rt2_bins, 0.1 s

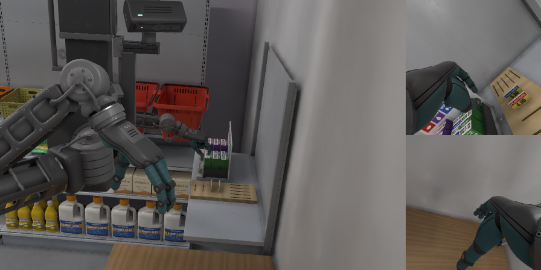R 174 -491 564, 1 0 -100, 87 -49 1, 96, tips 15 -12 123, 21 106 124, 4 106 125, -13 107 122. L 396 526 172, 41 15 -90, -90 19 -39, 0, tips 18 -36 124, 21 -66 125, 5 -36 72, -9 -32 67. Base. Camera 211 -1143 953, 9 92 -38, 99 -7 7

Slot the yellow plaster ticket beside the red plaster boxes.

0 128 128 128 128 128 128 0 128 128 128 128 128 128 128 128 128 128 128 128 132 118 135 133 127 127 255 128 128 128 128 128 128 128 128 128 128 128 128 128 128 128
